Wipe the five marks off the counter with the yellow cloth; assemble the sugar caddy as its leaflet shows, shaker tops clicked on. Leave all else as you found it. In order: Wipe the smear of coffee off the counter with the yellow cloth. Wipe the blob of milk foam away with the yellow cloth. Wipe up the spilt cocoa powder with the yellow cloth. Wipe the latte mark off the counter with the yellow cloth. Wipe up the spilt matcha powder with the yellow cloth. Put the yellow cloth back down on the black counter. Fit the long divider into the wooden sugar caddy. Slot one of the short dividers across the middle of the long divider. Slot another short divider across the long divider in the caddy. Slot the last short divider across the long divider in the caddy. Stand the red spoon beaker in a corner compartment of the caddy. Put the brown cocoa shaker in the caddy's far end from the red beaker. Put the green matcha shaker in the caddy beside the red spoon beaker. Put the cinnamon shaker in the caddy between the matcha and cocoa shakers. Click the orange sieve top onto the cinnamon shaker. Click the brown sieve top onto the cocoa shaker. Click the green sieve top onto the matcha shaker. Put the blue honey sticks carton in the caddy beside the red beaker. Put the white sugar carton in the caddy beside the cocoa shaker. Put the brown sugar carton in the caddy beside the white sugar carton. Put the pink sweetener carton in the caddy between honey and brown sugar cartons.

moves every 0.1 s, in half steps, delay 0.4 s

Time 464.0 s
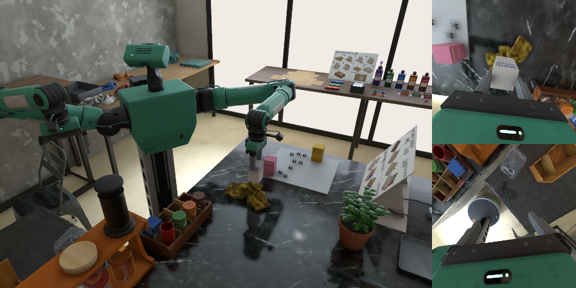C529 R371628465500600500413500450110e293595510 L534676514500600500449500414051e578621597

L394486472e453478412
L394484470e447476413
L392482471e443478414
L392484471e437482414
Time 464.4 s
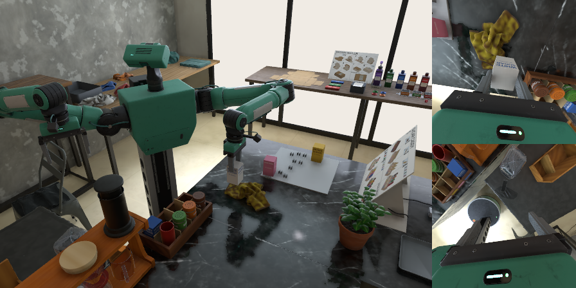C529 R371628465500600500413500450110e293595510 L511673507500600500449500414051e572616580

L396486472498502500500e433482420
L396488472e428486423
L398490473e425492426
L415496477e434494441
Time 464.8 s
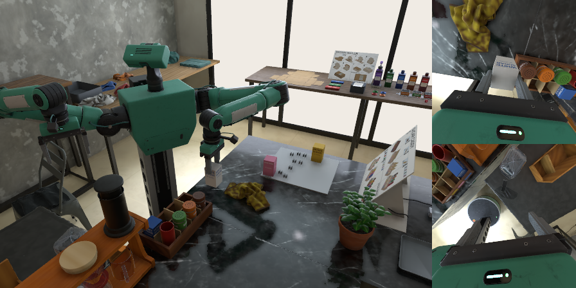C529 R371628464500600500413500450110e293595510 L489670500500600500449500414051e562611562

L438500485
L468500494
hold
hold
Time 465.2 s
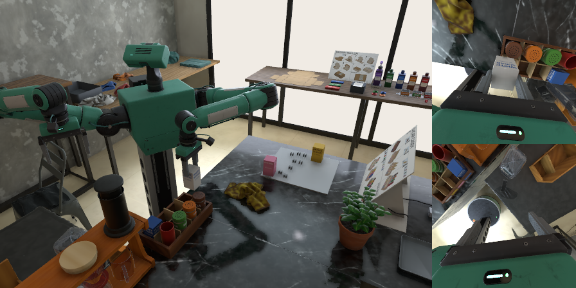C529 R371628465500600500413500450110e293595510 L467668494500600500448500414051e547608545

hold
hold
hold
hold
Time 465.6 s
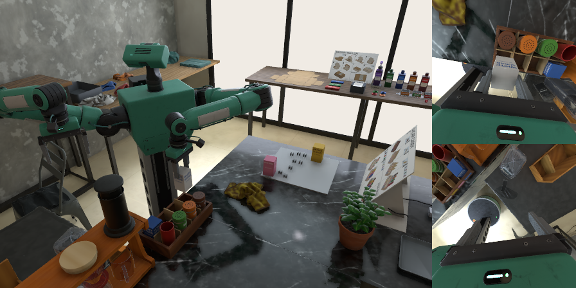C529 R371628465500600500413500450110e293595510 L461669492500600500449500414051e540607540

hold
L503498503
hold
hold
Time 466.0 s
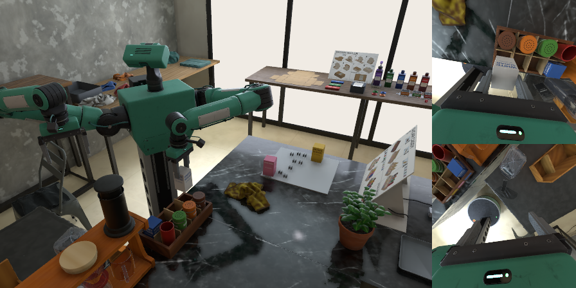C529 R371628464500600500413500450110e293595510 L461669492500600500448500414051e540607540

hold
L501516506
L502534509
L502554507
L501566502
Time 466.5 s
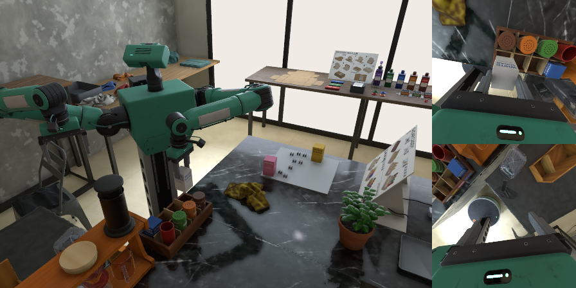C529 R371628465500600500413500450110e293595510 L461669492500600500449500414051e540608540

L501574502
L501574504
L501562504e500530492
L499548504
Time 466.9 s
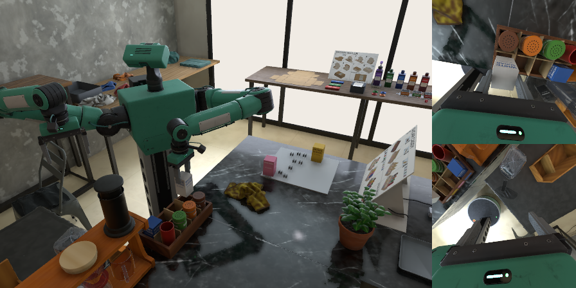C529 R371628465500600500413500450110e293595510 L461677493500600500449500414051e541611539

L500536502
L500526502
L501512502
L501502502500500500497
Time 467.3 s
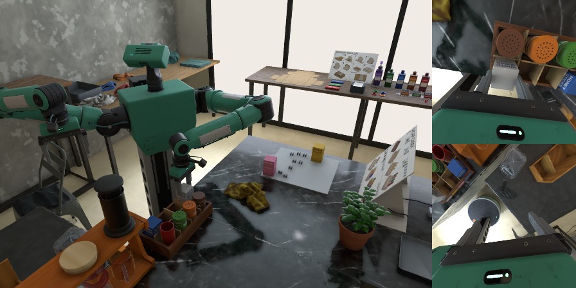C529 R371628464500600500413500450110e293595510 L461692493500600500448500414051e541619537

hold
hold
hold
hold
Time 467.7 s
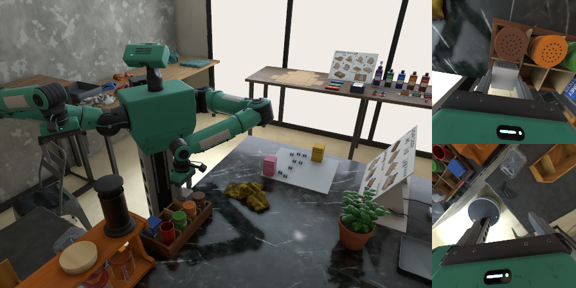C529 R371628465500600500413500450110e293595510 L461696493500600500448500414051e541622536

L501502504500500500507
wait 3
L501482502
L501454502
L519438513500500500508
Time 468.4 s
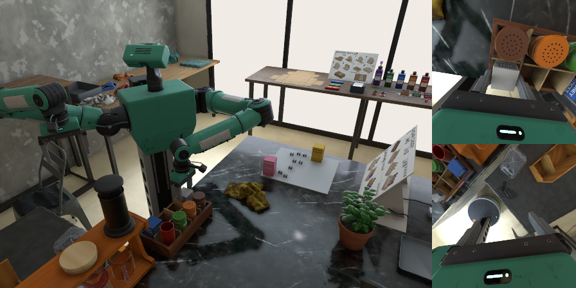C529 R371628464500600500413500450110e293595510 L461697493500600500448500414058e541622536

L550438531
L579456546
L598476555e577488581
L603492558e577496589
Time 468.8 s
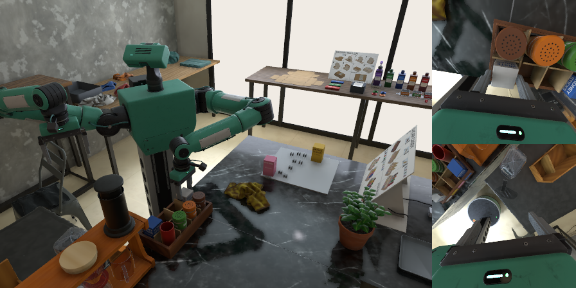C529 R371628464500600500413500450110e293595510 L461693493500600500448500414058e541620537

L605498559e574504594
L603500558e567510597
L603500558e563512604
L603500558500498500500e556514608
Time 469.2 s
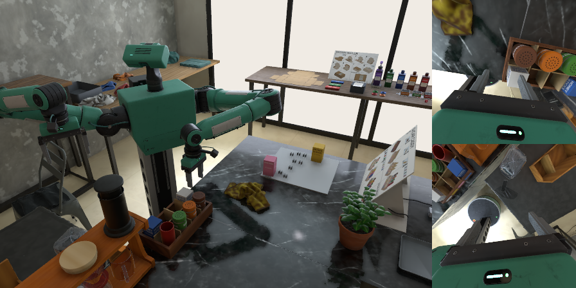C529 R371628465500600500413500450110e293595510 L475684500500600500448499414066e553615549

L603500558e551518613
L603500558e540516613
L603502558e534518615
L603500558e525520615
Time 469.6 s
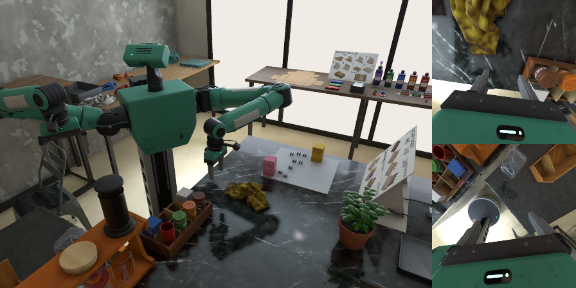C529 R371628465500600500413501450110e293595510 L497684512500600499448499414066e568617571

L603500558e518522613
L603500558e511522614
L603500558500498500500e502524603
L603500558e497522604
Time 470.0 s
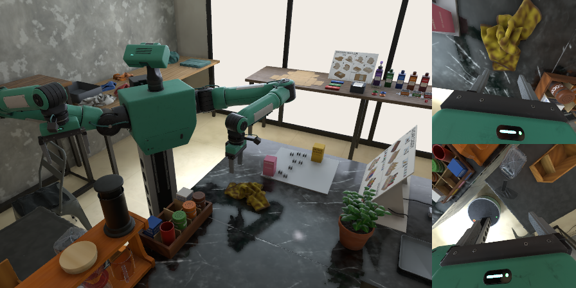C529 R371628465500600500413501450110e293595510 L518684524499600499449499414066e578620595

L602500556
L602500556
L603500558
L601498558
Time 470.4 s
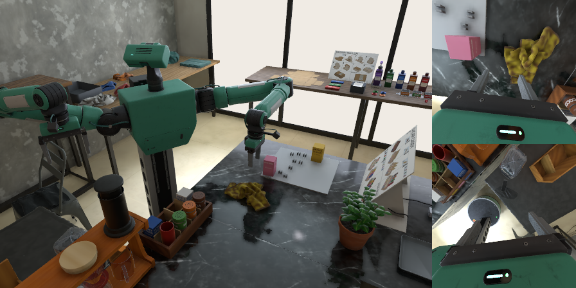C529 R371628465500600500413500450110e293595510 L540684536499600499450499414066e580625620

L602498556
L602500556500498498500
L602500556
L602500556500498500500
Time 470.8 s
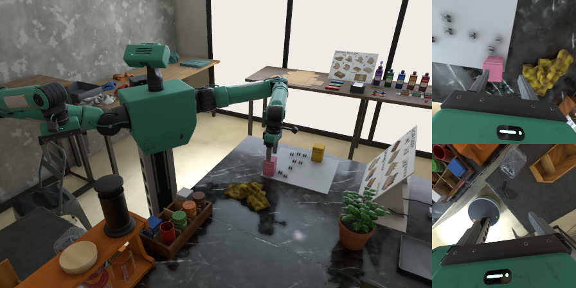C529 R371628465500600500413500450110e293595510 L561685547499600499450499413066e578630639

L602500556
L601500558
L601498558
L602498556
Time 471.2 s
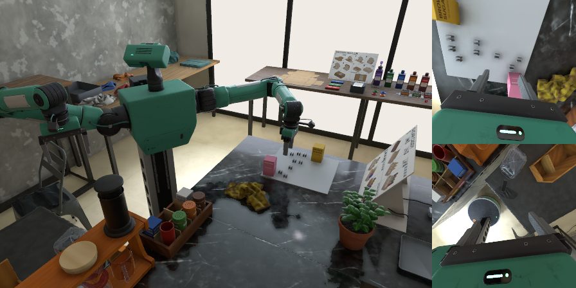C529 R371628465500600500413500450110e293595510 L583685559500600500451500413066e574635651

L602500556
L591500549
L572498540500498498500
L545498525
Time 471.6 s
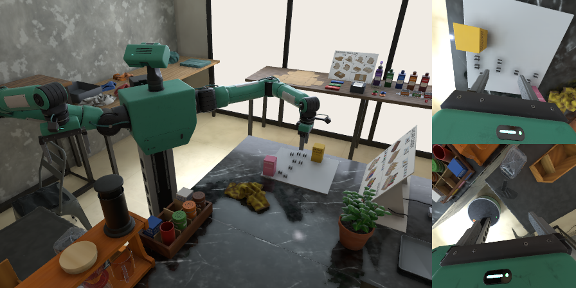C529 R371628465500600500413500450110e293595510 L604685571499600500451500413066e572636657

L520498511
hold
hold
hold
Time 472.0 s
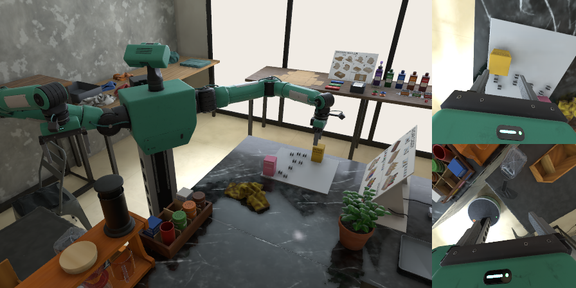C529 R372628465500600500413500450110e293595510 L623686581499600500451500413066e571637658

hold
hold
L494498499
hold
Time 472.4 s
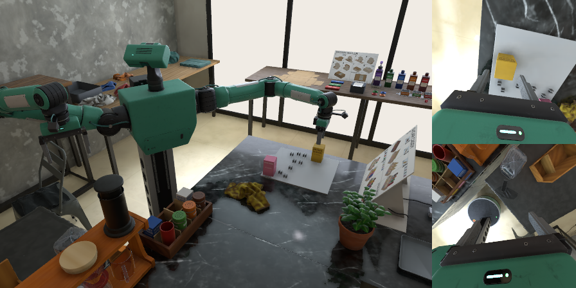C529 R371628465500600500413500450110e293595510 L626686583500600500452500412066e572637657

hold
hold
L498520501498502500500
L500544500498504500500
L500552500
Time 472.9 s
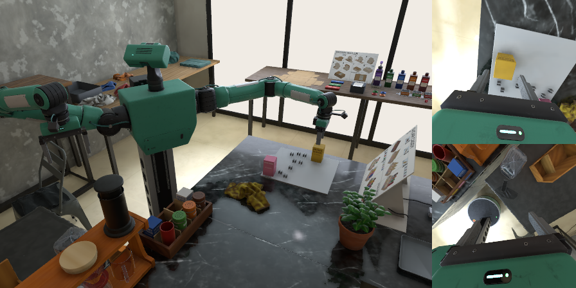C529 R371628465500600500413500450110e293595510 L626686582500600500452500412066e572637657

L500542500
L498524501
hold
hold
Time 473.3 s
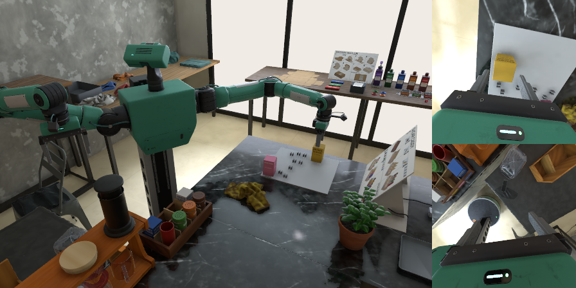C529 R371628465500600500413500450110e293595510 L626690582500600500450500413066e571637658

L498498501500500500483
hold
hold
hold
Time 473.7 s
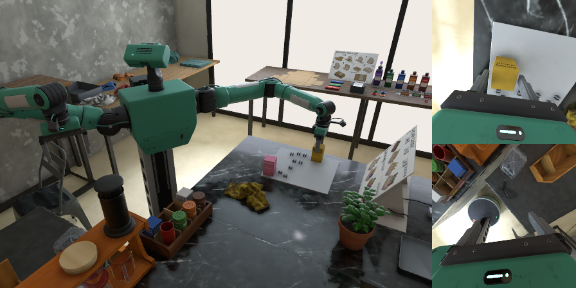C529 R371628465500600500413500450110e293595510 L626696582500600500450500413066e572637658

hold
L498498500500500500497
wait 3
L496470501
L486444497
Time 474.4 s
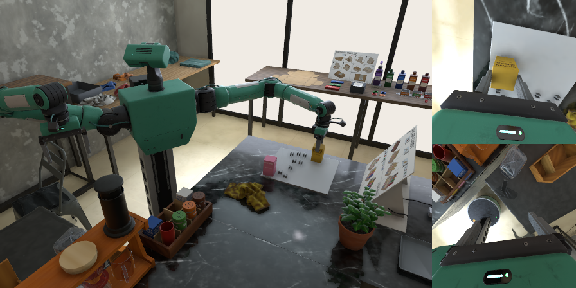C529 R371628465500600500413500450110e293595510 L626696582500600500450500413051e572637657

L462434480
L433440463
L413450450
L406462446
L404468446500502500500
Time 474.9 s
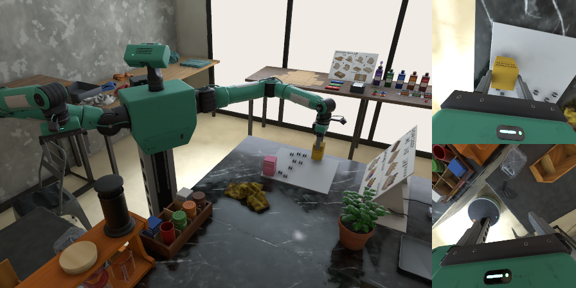C529 R372628465500600500413500450110e293595510 L625691582500600500450500413051e572637658

L404468446
L404470448
L404470448
L404472446e515482456
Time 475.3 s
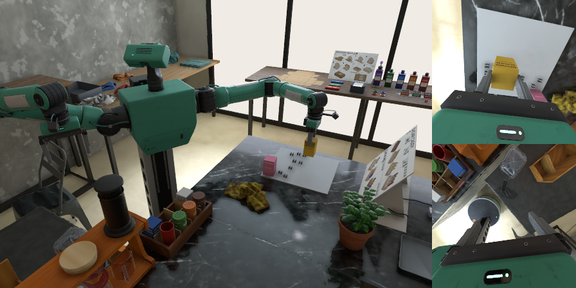C529 R371628465500600500413500450110e293595510 L609681572500600500450500413051e572636657

L402474445e516480450
L403478443500500500500e518480445
L402484445e517484438
L403488443e516476428
